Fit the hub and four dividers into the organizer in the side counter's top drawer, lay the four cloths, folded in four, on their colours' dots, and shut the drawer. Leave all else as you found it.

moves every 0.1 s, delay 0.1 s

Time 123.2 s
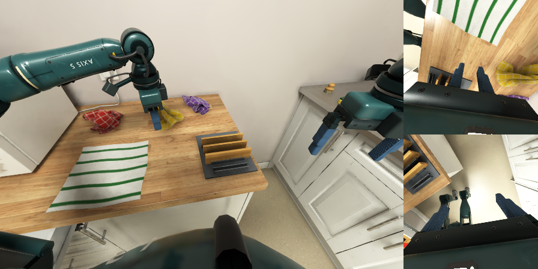C542 R576562302500600500599500486110e630526253 L467574343500600500463500593030e401530306 E508542

B500500451
B500500458
B500500466
B500500474
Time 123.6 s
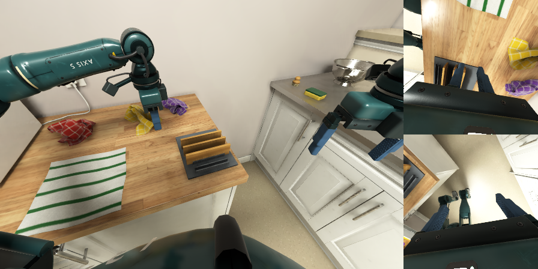C542 R576562302500600500599500486110e630526254 L467574343500600500463500593030e401530306 E508542

B500500483
B500500491
hold
hold
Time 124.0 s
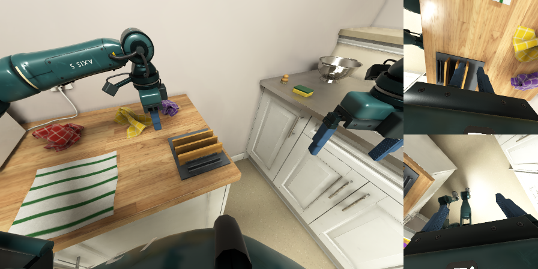C542 R576562302500600500599500486110e630526254 L467574343500600500463500593030e401530306 E508542

hold
hold
L510503498
L521506496
L533509495
